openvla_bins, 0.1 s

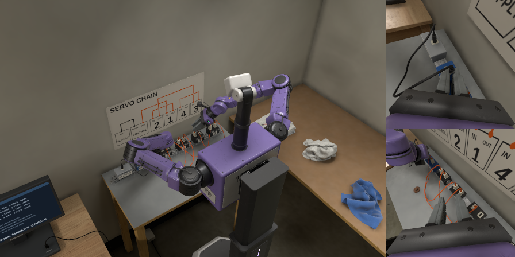R 10 -7 2011, -68 57 46, -7 -67 74, 26. L -293 167 1991, -70 51 50, 3 -67 74, 11. Base. Camera 1550, 0 -74 -67

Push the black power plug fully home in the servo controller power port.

128 128 128 128 128 128 70 128 129 129 128 128 128 0 128 128 128
